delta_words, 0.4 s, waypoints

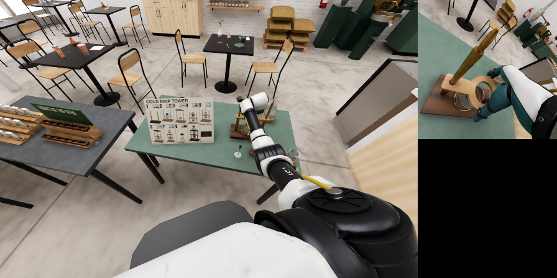R 277 613 651, 4 100 0, 38 -1 92, 96, tips 15 -12 123, 23 105 124, 7 106 126, -10 40 64, -21 39 57. Base. Camera 781, 0 79 61, 100 0 0

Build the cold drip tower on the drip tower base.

R left 11 up 40 near 43 tipaway 1 cw 9 tipleft 3t500501501i500501500m500501500r500500500l500500501 B500500500
